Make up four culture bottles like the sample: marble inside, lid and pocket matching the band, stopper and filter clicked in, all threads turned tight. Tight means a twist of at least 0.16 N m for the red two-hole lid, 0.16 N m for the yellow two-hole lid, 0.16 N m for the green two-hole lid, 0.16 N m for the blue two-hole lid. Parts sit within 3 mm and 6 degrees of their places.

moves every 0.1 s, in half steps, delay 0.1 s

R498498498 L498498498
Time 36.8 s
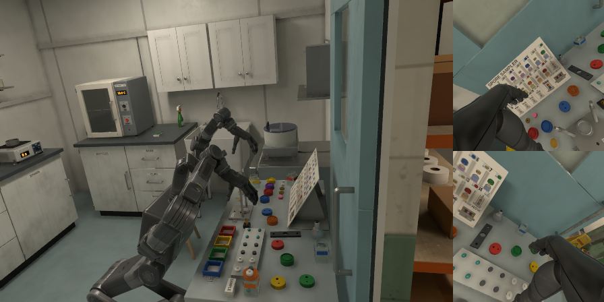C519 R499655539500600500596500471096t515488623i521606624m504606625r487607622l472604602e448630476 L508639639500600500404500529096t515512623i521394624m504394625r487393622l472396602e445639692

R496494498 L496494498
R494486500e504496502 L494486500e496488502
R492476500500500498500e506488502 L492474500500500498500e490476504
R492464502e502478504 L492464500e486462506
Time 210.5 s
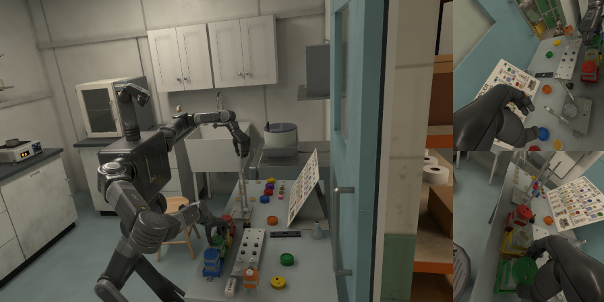C519 R468698537499600500566501575047t514515624i523576625m506577625r490542556l478541551e429628446 L504645647500600500441500580027t515474625i524433625m506432625r490460566l479461560e423603701

R502498498500620498500e515598560
R502498498500622498500
R502500496498620498500
R502500496498602500500e530574595
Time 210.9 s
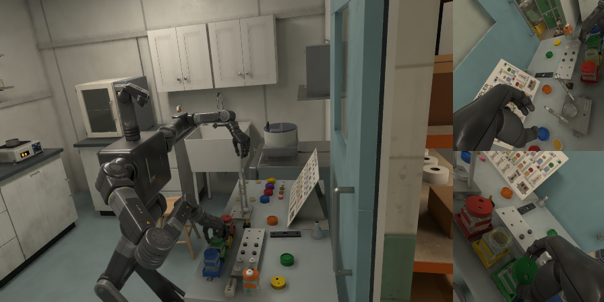C519 R468698537500600501600500506047t514515624i523576625m506577625r490542556l478541551e429647456 L504645647500600500441500580027t515474625i524433625m506432625r490460566l479461560e423603701

R500498496498574500500
R500498496498552500500e517528552
R500500500500544500500e551474537
R500500498500542502500e587420530
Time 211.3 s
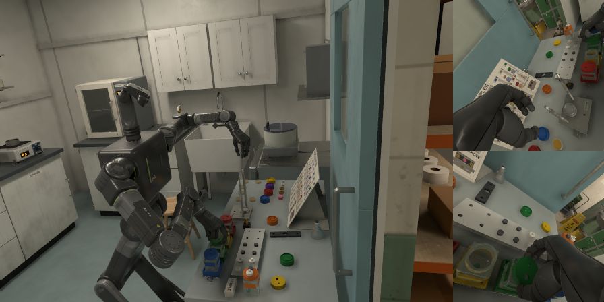C519 R469698537501600501588500452047t513515624i524576625m506577625r490542556l478541551e433659471 L504645647500600500441500580027t515474625i524433625m506432625r490460566l479461560e423603701

R500500496498546502500e599396534
R500500496498552502500t508533492i498484497r500501500e581410542
R498498496498556500500e563426549
R498498496500556500500t511533492e545446545
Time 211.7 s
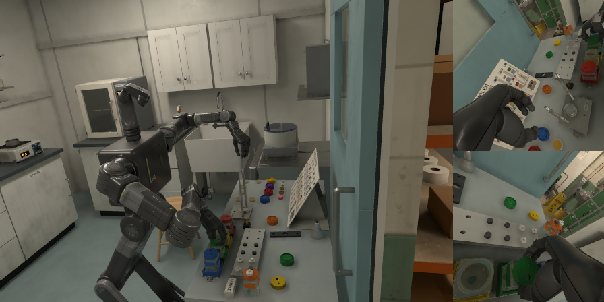C519 R469698537501600500569500428046t509515624i524575625m506578626r490542556l478541551e450642477 L504645647500600500441500580027t515474625i524433625m506432625r490460566l479461560e423603701

R498498496500540500500
Rt513533492e510490514
Rt516533492
Rt518533492
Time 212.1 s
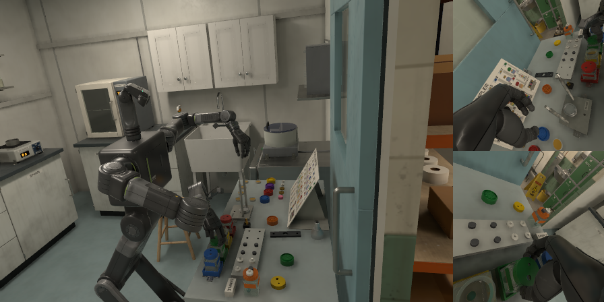C519 R469698537501600500549499413046t506516624i525575625m507578626r490543556l478541551e455635483 L504645647500600500441500580027t515474625i524433625m506432625r490460566l479461560e423603701

hold
Rt512520497i497491498m499489497
R498498496500500502500t501503500i499498500m500498500
R498498496500496502500t499499500i500501500m500501500
R498498498500494500500t500499500i500502500m500502500
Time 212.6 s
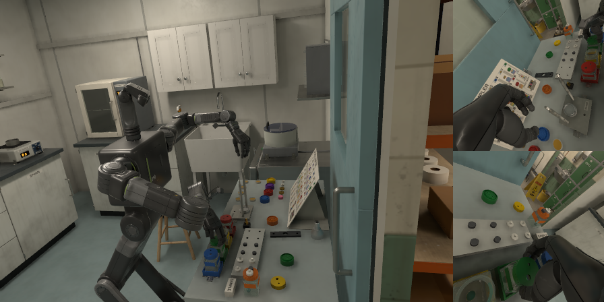C519 R469698537501600500550500413047t507515624i526575625m507578626r490543556l478541551e456634483 L504645647500600500441500580027t515474625i524433625m506432625r490460566l479461560e423603701

R498498498500494500500t501499500i500502500m500502500
R498496498500496500500t501498500i500502500m500503500
R498490498t503493500i499507500m500506500r500499502l500499501
R500476498t506489500i499512500m500511500r500497504l501497503
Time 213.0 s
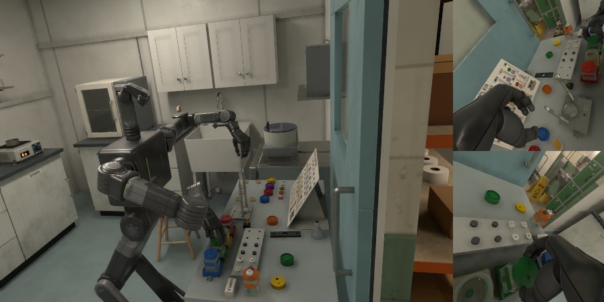C519 R469698536500600500553499415052t507512624i526578625m507580626r490543556l478541551e456634482 L504645647500600500441500580027t515474625i524433625m506432625r490460566l479461560e423603701

R510466492t506489500i498513500m499512499r500498506l501498505e508470492
R531468473500498500500t505494500m499507499r500499503e510440480
R555478449r500500502l500500502e507416466
R581488428500496500500r500500502l500500502e493420450
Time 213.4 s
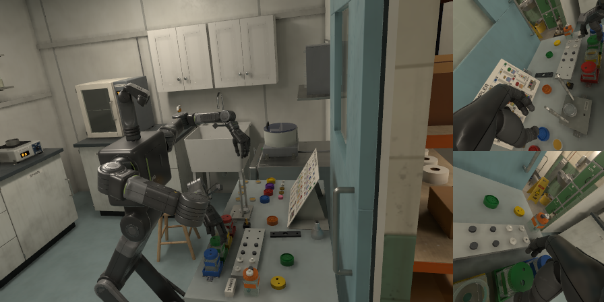C519 R471693535500600500554499416076t513501624i524591626m506593625r490541561l479539556e457628480 L504645647500600500441500580027t515474625i524433625m506432625r490460566l479461560e423603701

R598494414t501500500e481440444
R604496406500496500500r500500502e475462447
R608496404r500500502l500500502
R606496406500496498500r500500502
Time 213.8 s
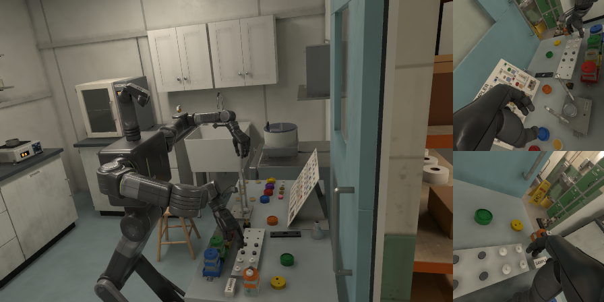C519 R489691519500600500555500417076t514501624i524592625m506593625r490541563l479539558e454615470 L504645647500600500441500580027t515474625i524433625m506432625r490460566l479461560e423603701

R606500406500496498500r500500502
R604504408500494498500
R600518412
R586546424
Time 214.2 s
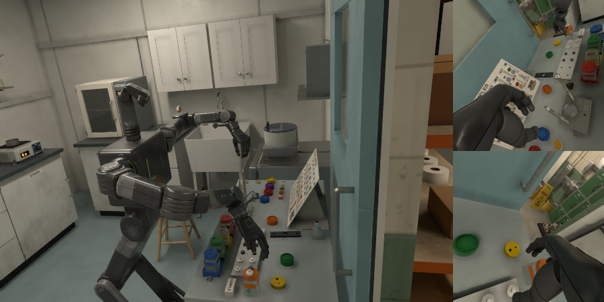C519 R511691500500600500558500418076t515501624i524592625m506593625r490540566l478539559e450614464 L504645647500600500441500580027t515474625i524433625m506432625r490460566l479461560e423603701

R565566443500498500500
R537568469e510538524
R514552488500498498500e508526518
R500530498
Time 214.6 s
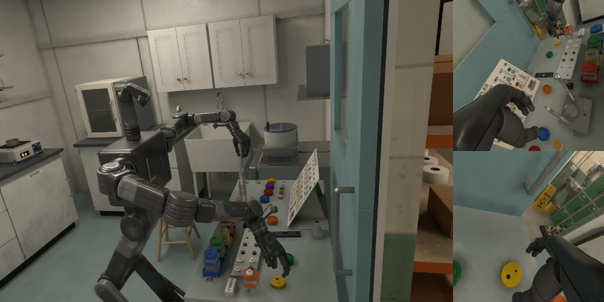C519 R525702488499600500559500419076t515501624i524592625m506593625r490540566l478539559e451620466 L504645647500600500441500580027t515474625i524433625m506432625r490460566l479461560e423603701

hold
hold
hold
hold
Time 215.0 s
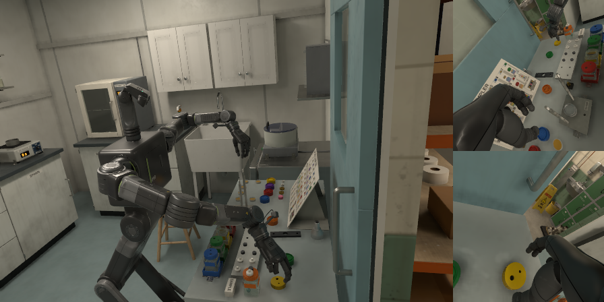C519 R525706488500600500559500420076t515501624i524592625m506593625r490540566l478539559e451622468 L504645647500600500441500580027t515474625i524433625m506432625r490460566l479461560e423603701

hold
R498514502t500507500i500496500m500495500
R498530502
R498544502t500507500i500495500m500495500
R500544500500500500500t500506500i500495500m500495500
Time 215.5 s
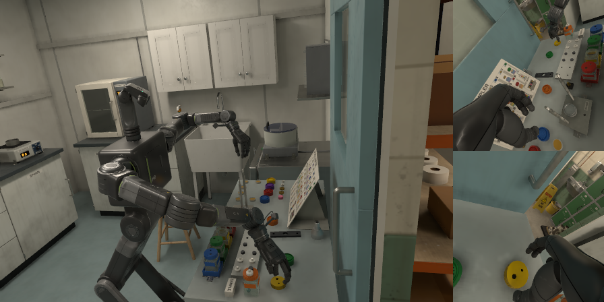C519 R525709489500600500559500420069t515506624i524589625m506589625r490540566l478539559e452624468 L504645647500600500441500580027t515474625i524433625m506432625r490460566l479461560e423603701

R500536502t500506500i500495500m500495500
R498522500t500505500i500495500m500495500
R498510498t500504500i500495500m500495500
Rt500504500i500495500m500495500
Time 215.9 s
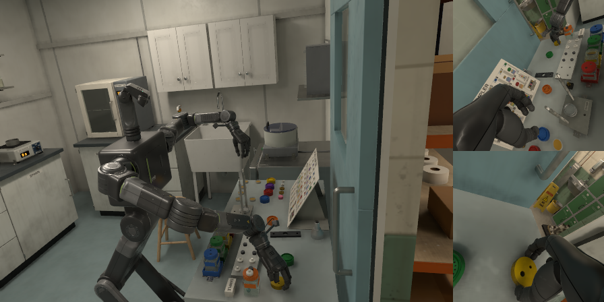C519 R525716489500600500559500420056t515512624i524583625m506583625r490540566l478539559e452629471 L504645647500600500441500580027t515474625i524433625m506432625r490460566l479461560e423603701

Rt500504500i500495500m500495500
Rt500499500i500495500m500495500
Rt500503500i500499500m500499500
Rt501510499i500497499m500498499r500500498l501501498
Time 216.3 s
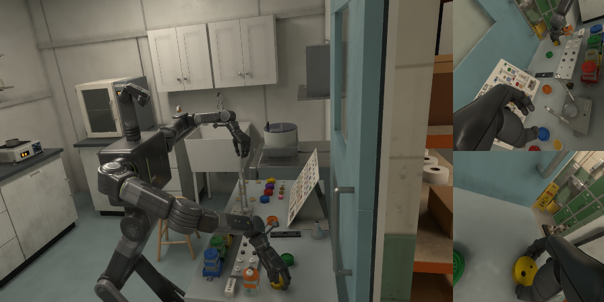C519 R525717489500600500559500420051t515513624i524578626m506578625r490540566l478539559e452629471 L504645647500600500441500580027t515474625i524433625m506432625r490460566l479461560e423603701

Rt501517498i499496499m500496499r500500497
Ri499494499l501501497
Rt501515498i499492499m500492498r500500497
Rr500500497l500500498
Rl500500498
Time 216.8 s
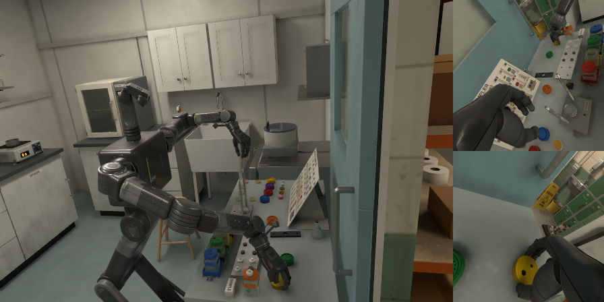C519 R525717489500600500559500420048t515516624i524579625m506579625r490541563l479540556e452629471 L504645647500600500441500580027t515474625i524433625m506432625r490460566l479461560e423603701

Rm500492499r500500497l500500498
R498496498
Rr500501497l500501498
hold
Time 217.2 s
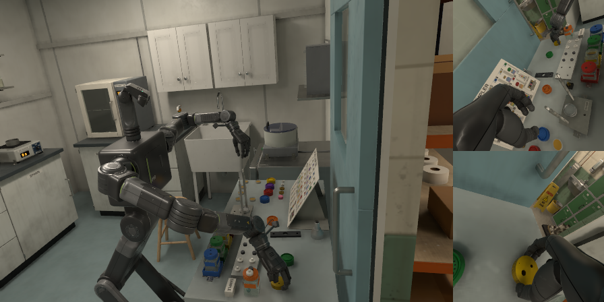C519 R525717489500600500559500420048t515516624i524579625m506579625r490540559l479540554e452629471 L504645647500600500441500580027t515474625i524433625m506432625r490460566l479461560e423603701

hold
R498494498t500513499m500493499r499501498l500501498
R498488498t500512499i499493500m500494499
R498472500t500511499i499494500
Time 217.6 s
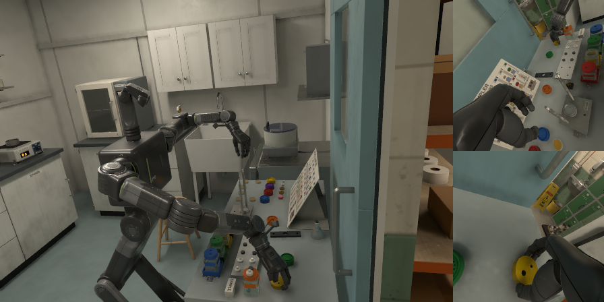C519 R525716489500600500559500420048t515515624i524579625m506579625r490542557l478541552e452629471 L504645647500600500441500580027t515474625i524433625m506432625r490460566l479461560e423603701

R496454500500496500500m500495499r500501499e500468486
R492422506500484500500t501510499i500495500e493444468
R484402516500466500500e481430452
R473410531500440500500e469432441
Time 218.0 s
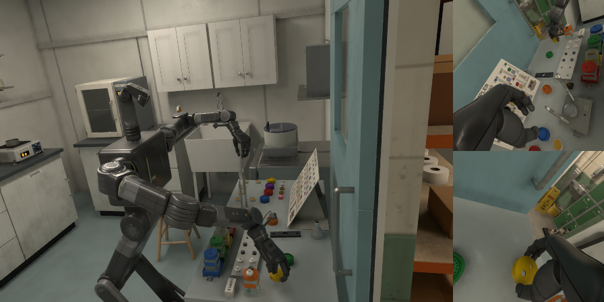C519 R524705490500600500565500424049t515515624i524579626m506579625r490543556l478542551e451623468 L504645647500600500441500580027t515474625i524433625m506432625r490460566l479461560e423603701

R465436541500420502500i499495499
R459468547500408502500
R461484549502404500500t500509499m501496499e457474453
R461494549502404500500e469472467
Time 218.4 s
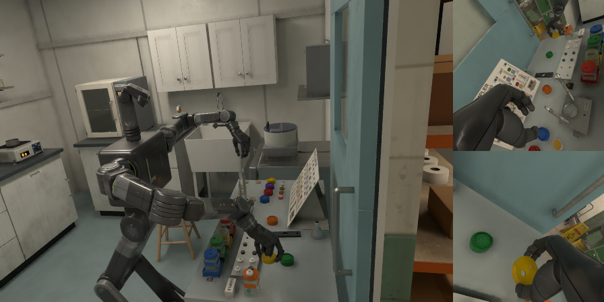C519 R518694498500600499595500469049t515515624i524579625m506579625r490543556l478542551e444612456 L504645647500600500441500580027t515474625i524433625m506432625r490460566l479461560e423603701

R461494549502402500500
R459496551502404502500
R461496549502408502500e510438514
R471496539502424500500e523436528
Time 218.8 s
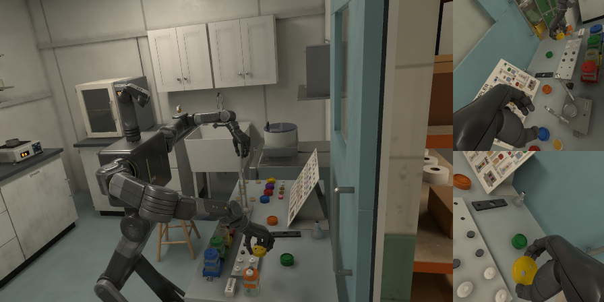C519 R510693508499600500594501534049t515515624i524579625m507579625r490543556l478542551e439606451 L504645647500600500441500580027t515474625i524433625m506432625r490460566l479461560e423603701

R481496526500442498500e521456526
R486496520500456500500e508494508
R484498520500458500500e492534488
R478498524502450500500e477570472
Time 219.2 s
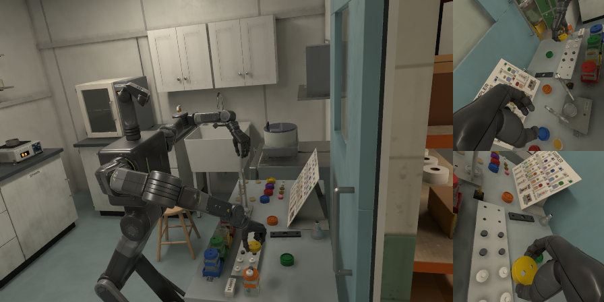C519 R506693514500600499574501568049t515515624i524579625m507579625r490543556l478542551e442598455 L504645647500600500441500580027t515474625i524433625m506432625r490460566l479461560e423602701

R471496531502436500500e476596476
R467496537502426500500e488592492
R467494543500416500500
R465494547500408500500
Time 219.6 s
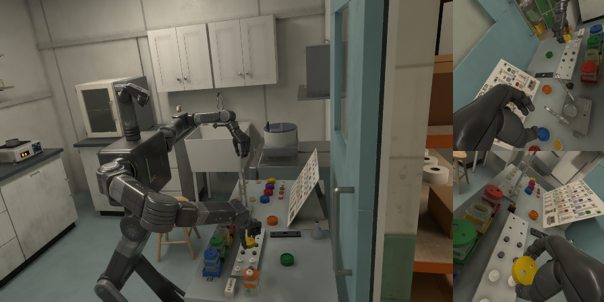C519 R500692521500600500538500593049t515515624i524579625m507579625r490543556l478542551e439613451 L504645647500600500441500580027t515474625i524433625m506432625r490460566l479461560e423603701

R463492549500404500500
R461494549500402500500e547520557
R461494549500404500500e551510565
R459494549502402500500e553504573
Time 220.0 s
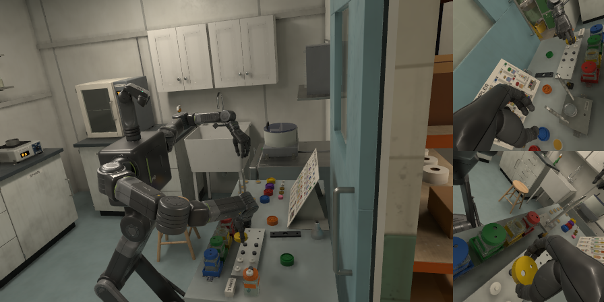C519 R493691531500600500473500596049t515515624i524579625m507579625r490543556l478542551e445621459 L504645647500600500441500580027t515474625i524433625m506432625r490460566l479461560e423603701

R459496549500404500500e550506579
R461494547500404500500e548498583
R461494549500404500500e546498589
R461494549500404500500e540494591
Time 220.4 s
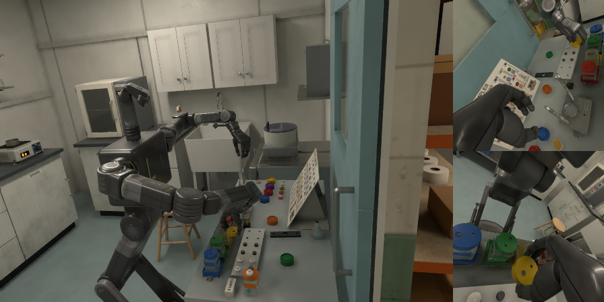C519 R485690541500600500420500559049t515515624i524579625m507579625r490543556l478542551e455622474 L504645647500600500441500580027t515474625i524433625m506432625r490460566l479461560e423603701

R461494549500404500500e534494593
R461494547500404500500e530492595
R461494547500408500500e522500588
R463496543500414500500e510522576
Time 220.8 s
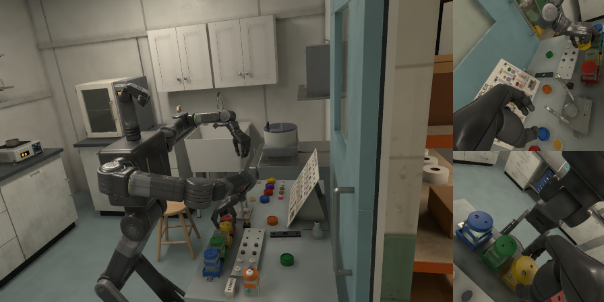C519 R478689551500600500400500497049t515515624i524579625m507579625r490543556l478542551e462621492 L504645647500600500441500580027t515474625i524433625m506432625r490460566l479461560e423603701

R471504533500432500500e501540558
R482514522500456500500
R490512510500478500500
hold
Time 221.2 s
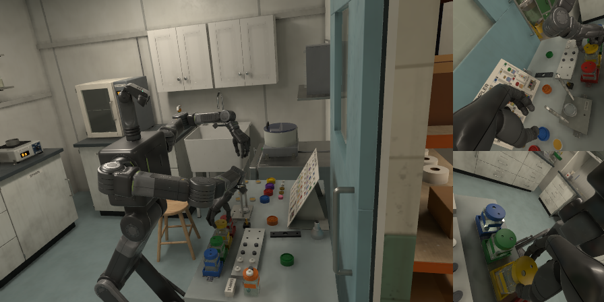C519 R473691558500600500410500456049t515515624i524579625m507579625r490543556l478542551e463626504 L504645647500600500441500580027t515474625i524433625m506432625r490460566l479461560e423603701

R498500498
Rt502509499i500496500m499495499
hold
R500502498t502517497i499492499m499492498r500500501l500500501
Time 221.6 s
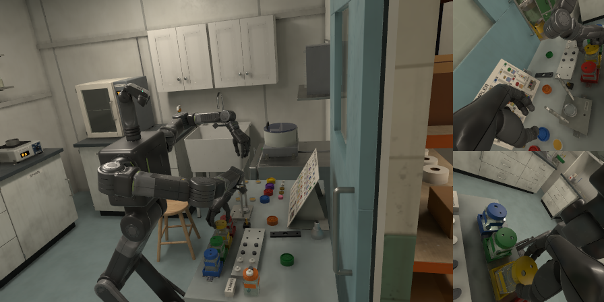C519 R473691558500600500411500455049t515515624i524579625m506579625r490543556l478542551e463626505 L504645647500600500441500580027t515474625i524433625m506432625r490460566l479461560e423603701

R502508498t502528494i498486498m500487497e498512506
R504512498498500498500t502532492i498484497m500484496e494522506
R502514498t502532491i498483497e494524506
R500516498m500483495r500501499l501500499e494522506
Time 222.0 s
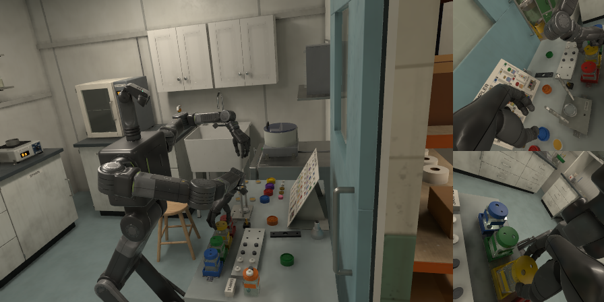C519 R474693558500600500411500455047t516517624i524579625m505578625r490543557l478542552e463628505 L504645647500600500441500580027t515474625i524433625m506432625r490460566l479461560e423603701

R498514498t501532491e496514506
R498510500e498506506
R498506498
R498504498
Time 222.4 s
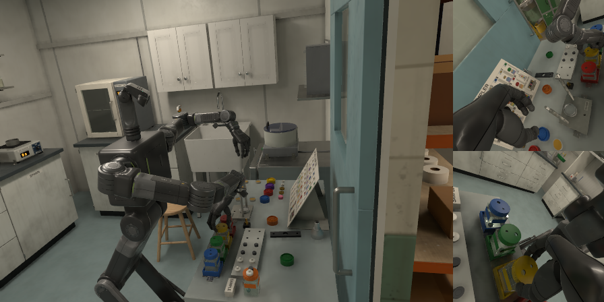C519 R474696558500600499411500455047t516517624i524578625m505578625r490543556l478542551e462631506 L504645647500600500441500580027t515474625i524433625m506432625r490460566l479461560e423603701

hold
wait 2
Re494520502
Re488534502
R498500498502514500500
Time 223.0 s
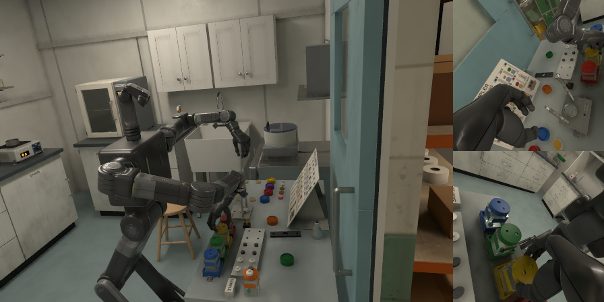C519 R474696558500600499411500455047t515517624i524578625m505578625r490543556l478542551e462633506 L504645647500600500441500580027t515474625i524433625m506432625r490460566l479461560e423603701

R498500498502540500500e496506482
R500500498500570500500e501488464
R498500498500596500500e493490438
R498500496500612498500
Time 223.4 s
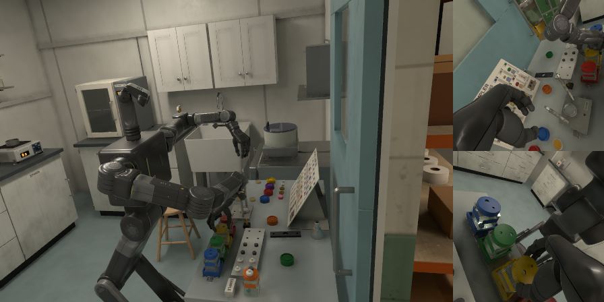C519 R473696558500600500402500478047t515517624i524578625m505578625r490543556l478542551e461635502 L504645647500600500441500580027t515474625i524433625m506432625r490460566l479461560e423603701

R498500498502618498500
R498500498502620500500
R496500498502620500500
R496502500502620498500
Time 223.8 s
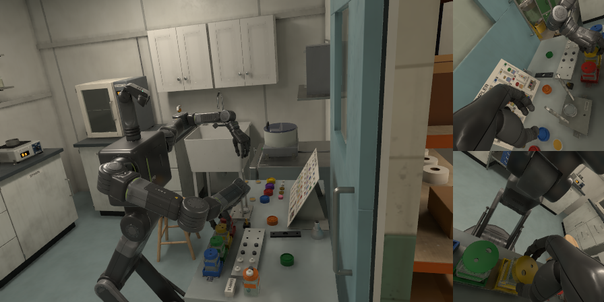C519 R473696558500600499415501553047t515517624i524578625m505578625r490543556l478542551e455638484 L504645647500600500441500580027t515474625i524433625m506432625r490460566l479461560e423603701

R498502500500618498500
R498500500500612498500e453498429
R498500500502604498500t501532491m501484496
R498500500502594498500
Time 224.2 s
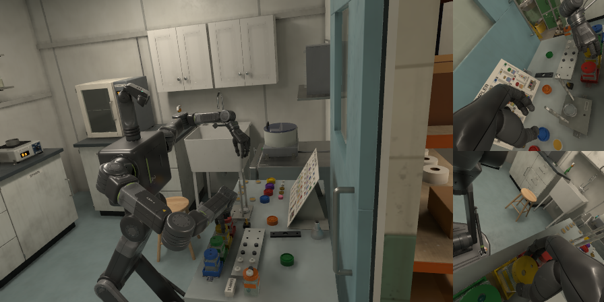C519 R473696558500600499481501598047t515517624i524578625m505578625r490543556l478542551e444641468 L504645647500600500441500580027t515474625i524433625m506432625r490460566l479461560e423603701

R498502500502592500500
R498502500500592500500
R498502500500600500500
R500502502500608500500
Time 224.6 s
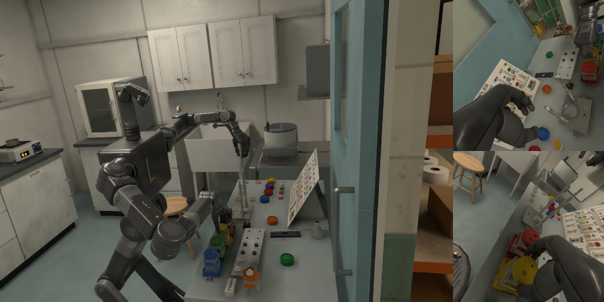C519 R473697558500600500543500590047t513517624i524578625m506579625r490543556l478542551e437645462 L504645647500600500441500580027t515474625i524433625m506432625r490460566l479461560e423603701

R502502502500618500500
R502500500500620500500t505532491e490584588
R502500498500622500500
R502500498498618500500
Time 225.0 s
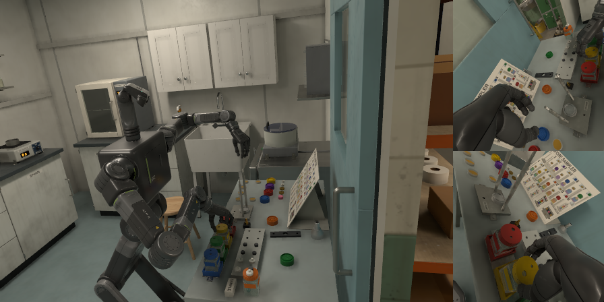C519 R473697558500600500594500535047t512517624i524578625m506579625r490543556l478542551e432661473 L504645647500600500441500580027t515474625i524433625m506432625r490460566l479461560e423603701

R500500500498588500500e502542596
R500500498498552500500
R500500496498528500500t506532491
R500500496498522502500
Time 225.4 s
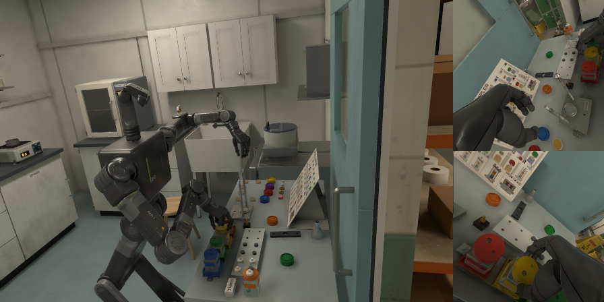C519 R473697559501600501597499475047t513517624i524578625m506579625r490543556l478542551e432670489 L504645647500600500441500580027t515474625i524433625m506432625r490460566l479461560e423603701

R500500498498520502500
R500500502500518500500e510500524
R500496514504516500500e560452503
R500498506502518500500e610388484
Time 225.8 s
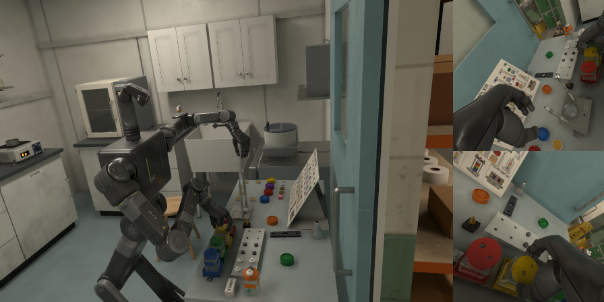C519 R473697558501600500592499462047t515517624i524578625m506579625r490543556l478542551e432672494 L504645647500600500441500580027t515474625i524433625m506432625r490460566l479461560e423603701

R500502492498522502500e604382488
R500504486498522502500e562424503
R498502494500520502500e536456515
R498500498500522502500e534456519
